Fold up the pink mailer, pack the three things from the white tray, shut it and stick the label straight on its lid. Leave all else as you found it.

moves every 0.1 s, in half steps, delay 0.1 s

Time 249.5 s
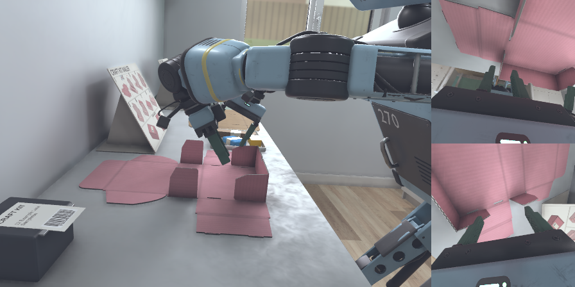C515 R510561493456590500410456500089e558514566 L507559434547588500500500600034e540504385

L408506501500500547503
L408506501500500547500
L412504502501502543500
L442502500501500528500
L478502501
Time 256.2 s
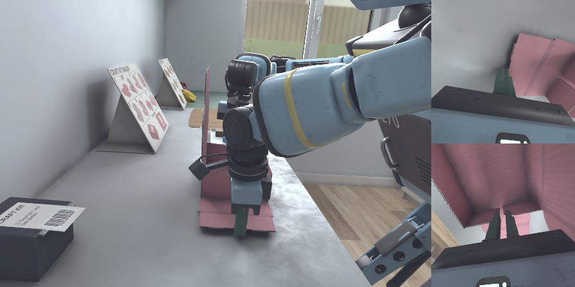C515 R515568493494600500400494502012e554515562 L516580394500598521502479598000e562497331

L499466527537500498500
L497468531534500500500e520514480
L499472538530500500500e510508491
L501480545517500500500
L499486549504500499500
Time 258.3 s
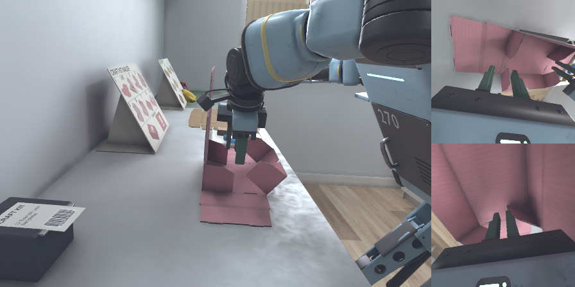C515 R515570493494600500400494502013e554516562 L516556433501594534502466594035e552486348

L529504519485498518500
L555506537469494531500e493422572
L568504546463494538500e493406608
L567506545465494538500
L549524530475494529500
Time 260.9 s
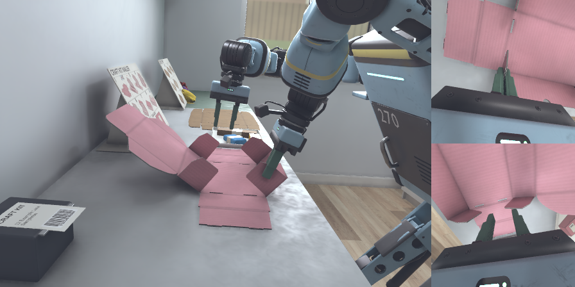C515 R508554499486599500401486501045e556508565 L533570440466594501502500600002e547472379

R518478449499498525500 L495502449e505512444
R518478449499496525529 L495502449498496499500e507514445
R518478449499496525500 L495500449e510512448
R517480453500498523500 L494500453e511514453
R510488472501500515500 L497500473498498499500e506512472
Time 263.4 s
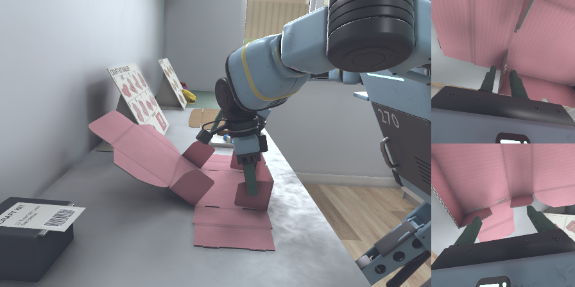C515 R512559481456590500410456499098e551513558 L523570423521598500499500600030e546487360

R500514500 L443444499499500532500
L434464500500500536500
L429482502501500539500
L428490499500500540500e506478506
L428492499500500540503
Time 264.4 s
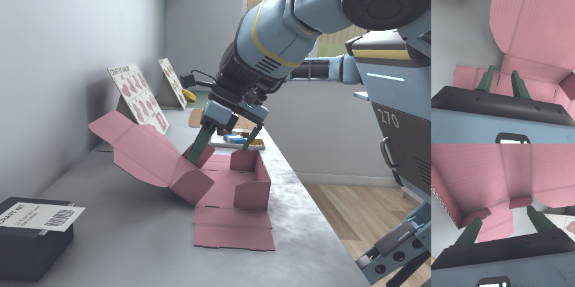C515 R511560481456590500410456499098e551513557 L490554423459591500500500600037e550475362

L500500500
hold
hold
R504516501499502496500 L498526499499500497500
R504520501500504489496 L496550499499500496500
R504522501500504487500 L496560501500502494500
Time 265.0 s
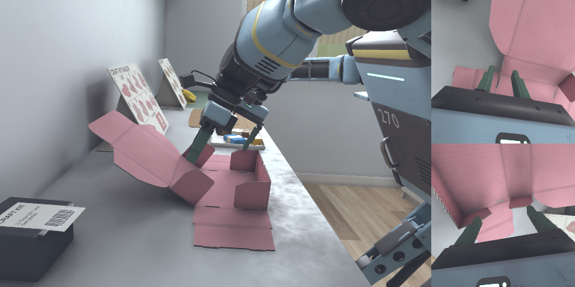C515 R511560482457590500410457499097e551513557 L489556423458591500499500600037e549476362

R504518501500504489500e497500497 L496554501500502494463e485526512
L498532499499502496500
L500510500
hold
hold
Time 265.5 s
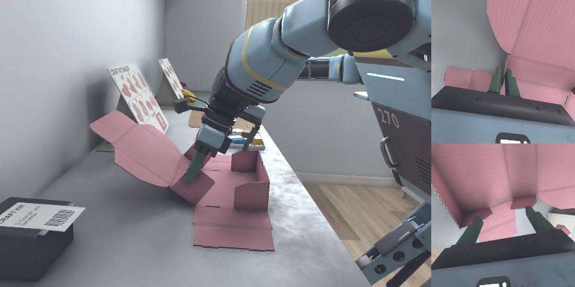C515 R511562482464593500407464502092e551513557 L489567423462593500501500600003e546482364

R503512499
L499500497499498504500
L508498496498498516500e504504484
L517498495498500533500e505510474
R502514501500500494500 L523500496500500540500e506504479
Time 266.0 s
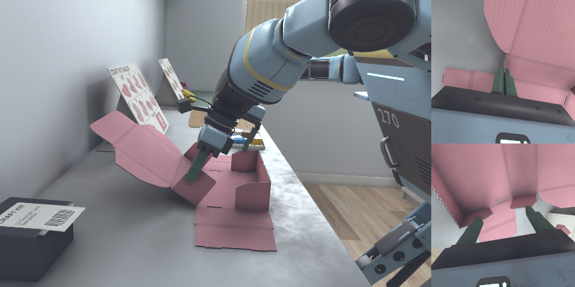C515 R511562482464593500407464502092e551513556 L490567423458591500500500600002e547482363

R500518500500500487500 L523502496501500539500
R500520500500500483500 L522506497500500536500
R500520500500500481500 L520508499498498535500
R500522500500500481500 L513508498499498521500
R500524500500500481500 L503508497501500504526
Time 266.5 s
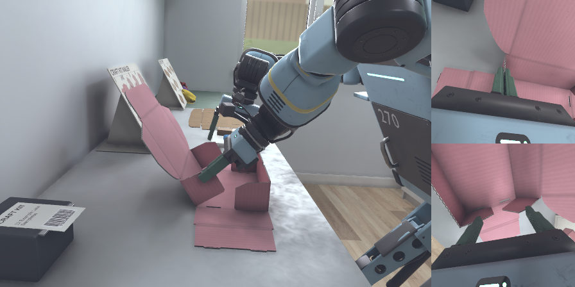C515 R510564482476597500403476502093e550514555 L496566423426567500501500600002e547486360

R502520501500500487500
hold
hold
R501518503501500498497 L504496501
R504520501499500496500 L530472498
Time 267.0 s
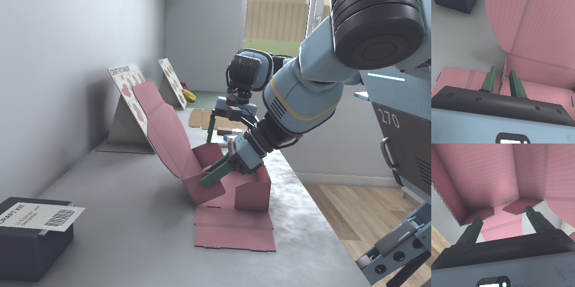C515 R510564482484599500401484502093e549514553 L497567422425566500501500600028e547487359

R508520503500500494493 L555452490499500496494
R510522502501500492500 L553460460498500487500
R508520501502500490493 L539482427500500477491e549484411
R508522501500500489500 L529496408500498470500e561514386
R506522500500500489494 L524502404500500470494e567526390
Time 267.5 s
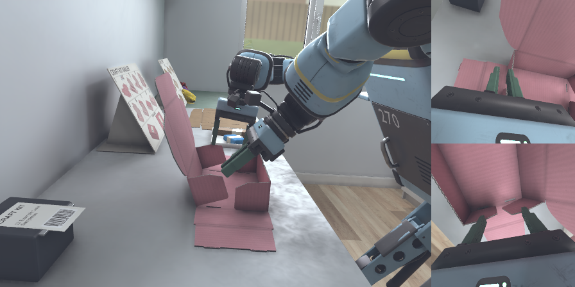C515 R512565482486599500401486502076e549514553 L508559414431573500501500600017e554480347

R508522503500500489500 L520508405500500466500e568530406
R508522503500500487493 L516514408499500461497e562522429
R508524503501500485500 L510530419499500455500e540510461
R506522502501500485494 L502540435499500451494
R506522502501500485500 L495546449498500448500
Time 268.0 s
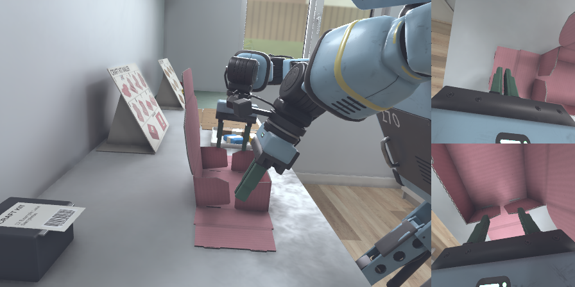C515 R514566482494600500400494502061e549515553 L514562388460592500500500600005e571486325

R504520501499500485495 L493554459499500451500
R504522501 L496568471499500461500
L498578482499500474500
R499516502501500496500 L499566491500500487500
L499544497e493534502
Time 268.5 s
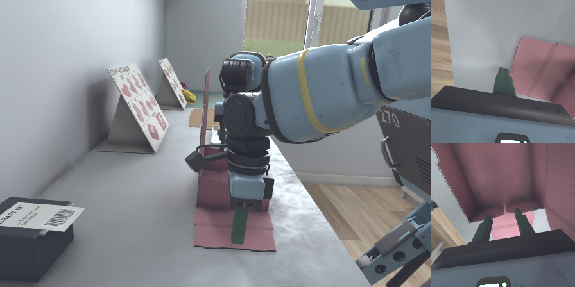C515 R515567482502600499400502502048e548516551 L513581378500600500501500600000e564495329

Re500502500 L498522499e499522497
Le501510498
hold
hold
R499520502 L503506510
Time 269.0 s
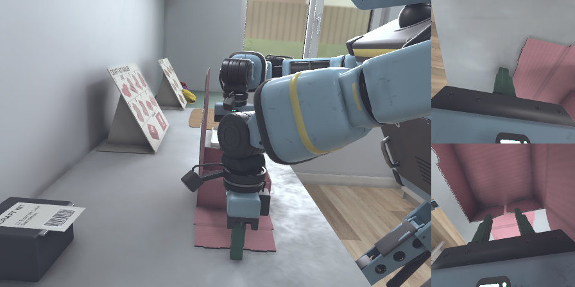C515 R515567482502600500400502502049e548515551 L513584378499600500501500600000e564497329

L506504519498502499500
R499520502 L506504525
L503502522504500499500
L500496517517500500500
L498486510530500498500
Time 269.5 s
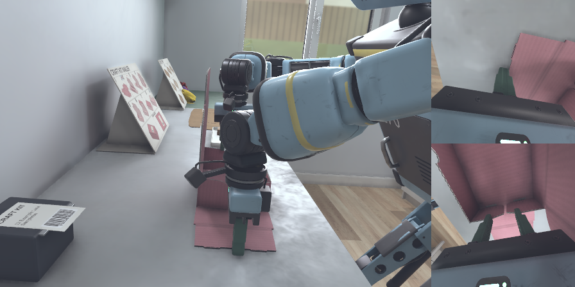C515 R515567482502600500400502502048e548515551 L514584382500600500501500600000e562497330

L498474512537500498500
L497470514539500499500
L496468522538500501500
L497470526536500500500
L497480520523500500500
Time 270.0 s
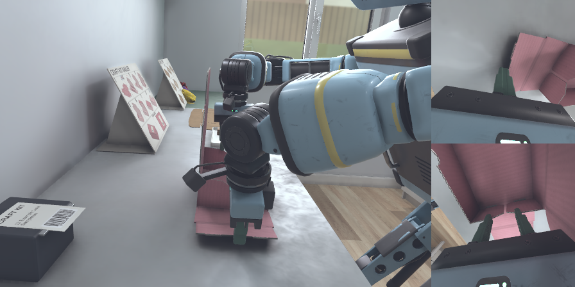C515 R515567481502600500400502502048e548515551 L514577384500594534501466594000e573502320

L498494512
hold
hold
L500490530515500501500
L501480551523500500500e500502500
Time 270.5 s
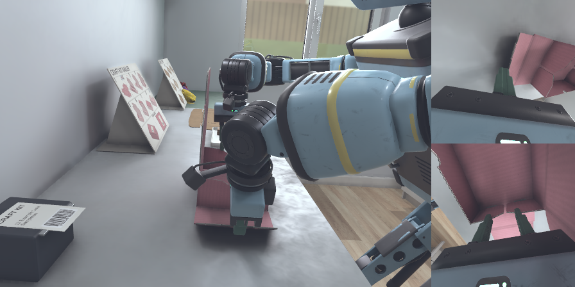C515 R515567481502600500400502502048e548515551 L514575385500592539501461592000e574502320

L500484558517500500500
L500488559
L500482558494500500500
L497464550483500500500
L499456551481500500500
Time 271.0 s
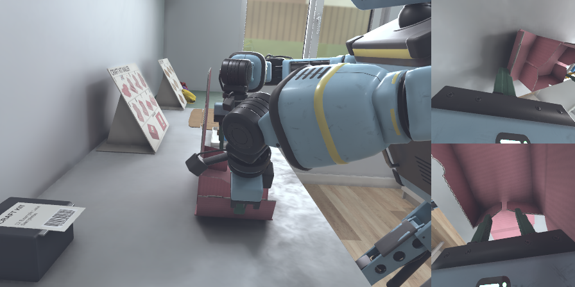C515 R515567482502600500400502502050e548515551 L515569399500589546501454589000e568499324

Re500506500 L499456555483500500510e463454544
L499460561487500502506
L498464563491500501511
L499472557
L499482551500500500533
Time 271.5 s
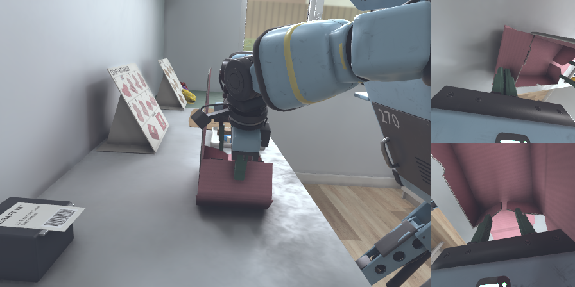C515 R515567482502600500400502502050e548515551 L515559413500594534501466594002e560491334

L498492542
L497496531
L498500518
hold
hold
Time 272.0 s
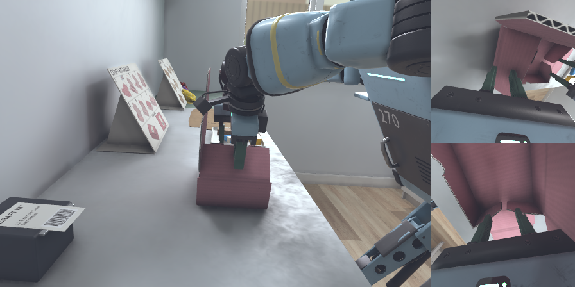C515 R515567482502600500400502502050e548515551 L515556423500594534501466594034e556489340

hold
hold
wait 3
L497504501
hold
hold
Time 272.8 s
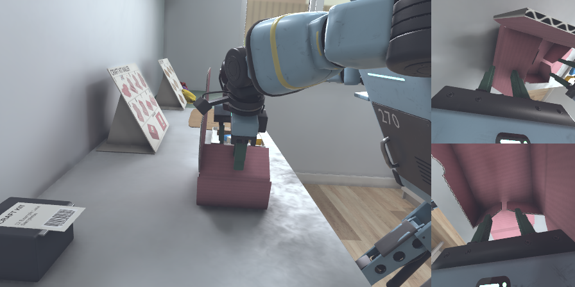C515 R515567482502600500400502502050e548515551 L515556423500594534501466594035e556489340

hold
L498514512498500499524e490498516
L500528523498500499540e485500522
L496540524501500498535
L491544518500500500514
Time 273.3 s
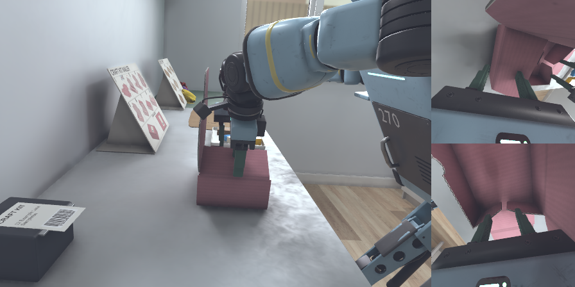C515 R515567482502600500400502502050e548514551 L515560426500594534501466594063e554489343

L489542517497500509500
L492544521493500519484
L493540519490498528500
L493536508485498531488
L491532501480496531500
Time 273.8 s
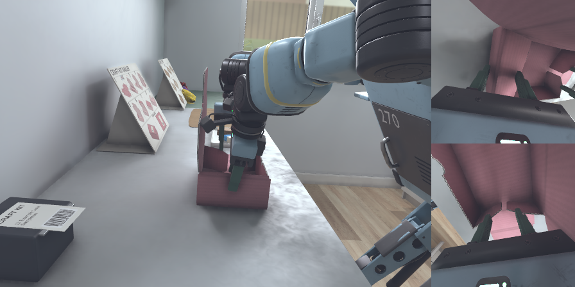C515 R515567482502600500400502502050e548515551 L513570431485595529505472596048e550491348

L488532498480496531490e485484541
L488528493480494531500
L489528496481492529490
L490524488480490527483
L490520486482492521490
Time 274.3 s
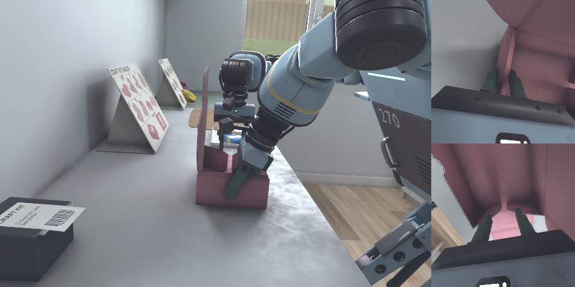C515 R515567482501600500400501502050e548514551 L511576428457590508504493600022e547487358

L491516490490494511490
L492512493497498503490
L493510495506504500492
L493508495515508499493
L492504497517508500493
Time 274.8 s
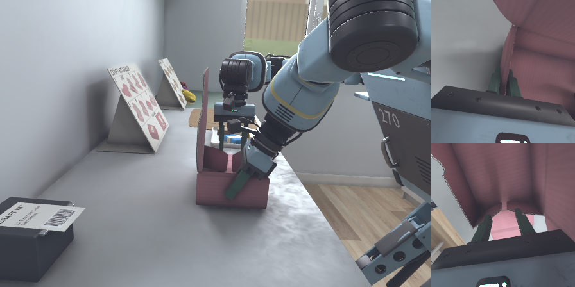C515 R515567482501600500400501502050e548515551 L511577427450586505504496600012e546488361

L494502498511506500494
L498502499496498499494
L498502499484492498500
L497502501488492498494
L497500503496496499495
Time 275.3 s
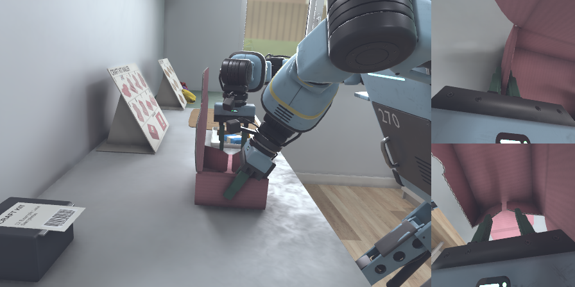C515 R515567482502600500400502502049e548515551 L510577427450586501502500600009e545488362

L497500503500498500495
hold
hold
hold
hold
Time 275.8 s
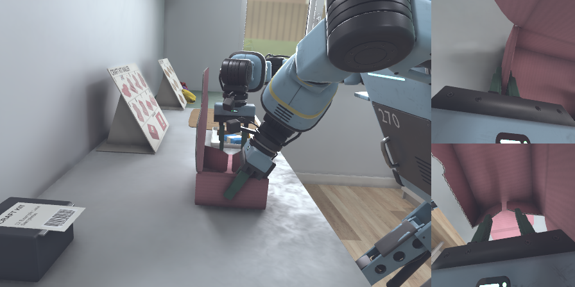C515 R515567482502600500400502502050e548515551 L510577427450586501502500600008e546488362

L497512503500498500506
L497522503e495510515
L497534503e492516516
L497544501499498497500e490530511
R494504500500500500500 L494498498500500500506e502496501
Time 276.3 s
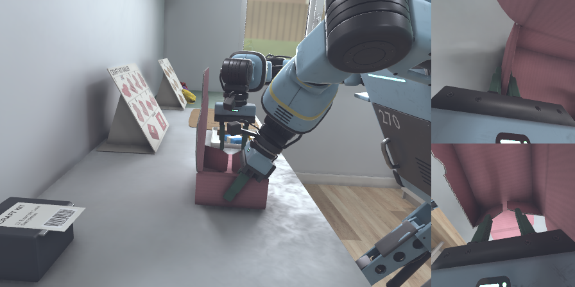C515 R515567482501600500400501502049e548515551 L510579427449586501502501600009e545489363

L496488499e503488497
L495492502501500503500e501496496
L499498502
hold
hold
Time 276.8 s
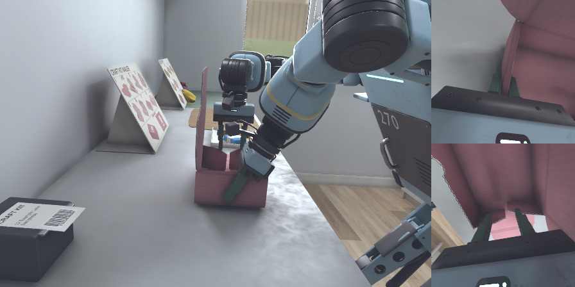C515 R514567482501600500400501502050e548515551 L510579427450586500502501600009e545488363

hold
L502524501504500501500
L502546501504500501515
R500500500500500500500 L500500500500500500500
hold
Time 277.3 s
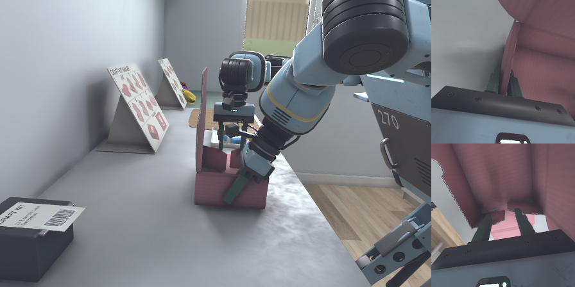C515 R514567482501600500400501502049e548515551 L510579427450586501502500600023e545489363

hold
hold
L499504497500500500496
hold
L499504497500500500496
L499510496497498501505
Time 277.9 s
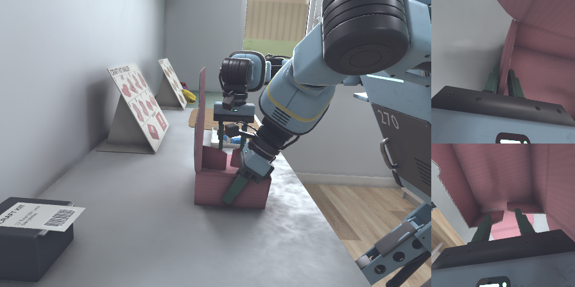C515 R514566482500600500400500502049e548515551 L510579427450586501502499600020e545489363

L502530490494496500500
L505546487490494498500
L505546487
hold
L502538490496498505500
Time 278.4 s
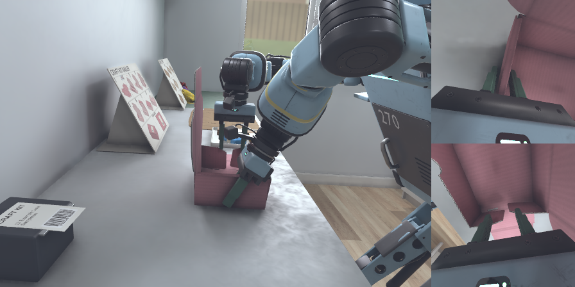C515 R514566482500600500400500502049e548515551 L510581427452588497499503600026e544490365

hold
hold
hold
hold
R498476512501512498496 L496518492501500509500
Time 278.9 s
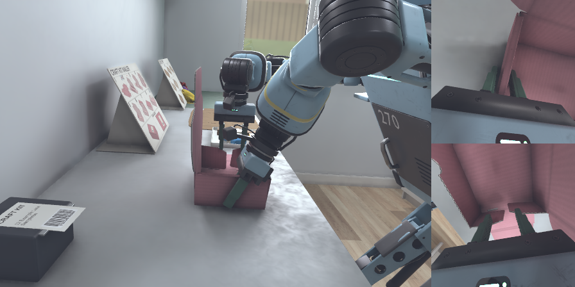C515 R514566482500600500400500502050e548515551 L510582426454588496499504600026e544490365

R501452526501528498488 L495500492503502510496
R503464544500548500500 L492482493505504510500
R507492558500562500491 L491472497505504508496
R508504565500568500500 L493478502
R510506567502570501492e537496550 L497492501501502504490
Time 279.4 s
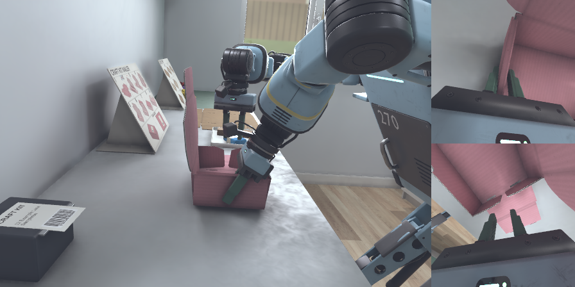C515 R515560491501600500406501535029e552512559 L509578426452587500501500600020e546488361

R510506565502570501500 L500498500499502504490
R509506563500570500491 L500500500499500502495
R510508565500570500500 L500502500502500501495
R510508567502570501495
R508508567503568499500 L500502500
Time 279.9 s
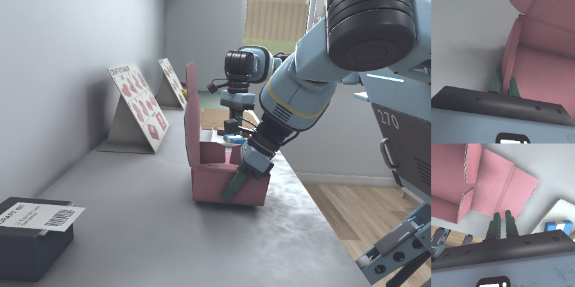C515 R518562509500600500449500586012e563513572 L509577426450586501502500600009e546488361

R504514565501566498495
R493536561500552500500e535502527
R482560555500534500500
R482576538500516500500
R488584517
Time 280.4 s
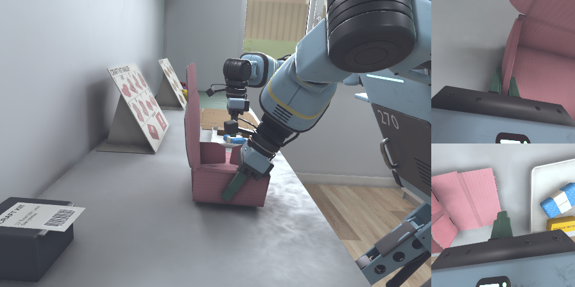C515 R516572528501600500501500600000e573516580 L509577426450586501502500600008e546488361

R494568504502500501500
R497544501
R500522500
hold
hold
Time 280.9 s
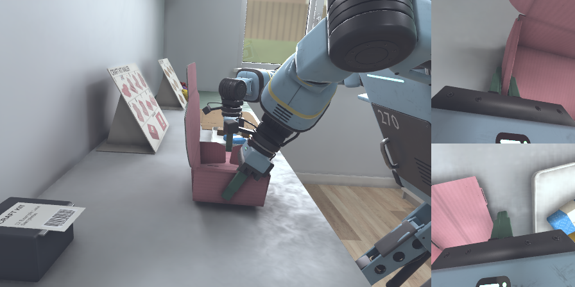C515 R515584529500600500502500600000e573520579 L509577426450586501502500600008e546488361

hold
R497508490
R494508481
R492506474
R495506473496498501500
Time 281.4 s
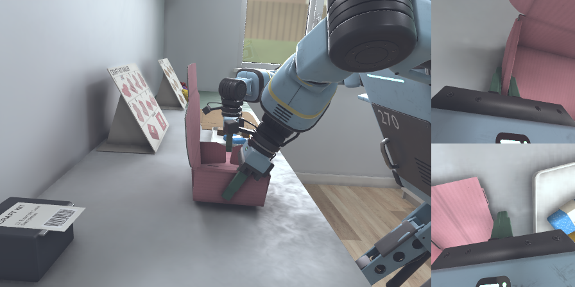C515 R514584528500600501502499600000e572520579 L509577426450586501502500600008e546488361

R499498480483498500500
R500488487468500499500
R500478489461500501500
R500470487461500501500
R500468481463500502500e525492518
